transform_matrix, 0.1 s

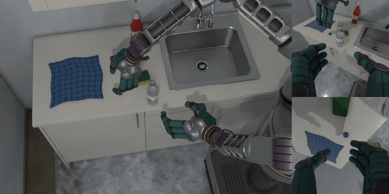R 870 -455 151, 37 -12 -92, -30 92 -24, 75, tips 0 -53 232, 37 50 235, 0 50 235, -37 50 235. L 596 -188 186, 40 -75 -53, -88 -47 0, 109, tips 0 70 232, 37 -67 235, 0 -67 235, -37 -67 235. Camera 842 529 1666, -6 -49 -87, -99 15 -2
right matrix: -0.878 -0.299 0.375 0.870 -0.366 0.923 -0.122 -0.455 -0.310 -0.244 -0.919 0.151; gripper: 0.075; thumb: 0.000 -0.053 0.232; index: 0.037 0.050 0.235; middle: 0.000 0.050 0.235; ring: -0.037 0.050 0.235
left matrix: 0.253 -0.883 0.396 0.596 -0.467 -0.470 -0.749 -0.188 0.848 0.005 -0.531 0.186; gripper: 0.109; thumb: 0.000 0.070 0.232; index: 0.037 -0.067 0.235; middle: 0.000 -0.067 0.235; ring: -0.037 -0.067 0.235

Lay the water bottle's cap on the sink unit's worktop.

right matrix: -0.854 -0.280 0.438 0.875 -0.374 0.917 -0.142 -0.456 -0.362 -0.285 -0.888 0.172; thumb: 0.000 -0.052 0.232; middle: 0.000 0.051 0.235; ring: -0.037 0.051 0.235
left matrix: 0.253 -0.882 0.397 0.596 -0.467 -0.471 -0.748 -0.188 0.847 0.004 -0.531 0.186; gripper: 0.110; thumb: 0.000 0.071 0.232; index: 0.037 -0.068 0.235; ring: -0.037 -0.068 0.235
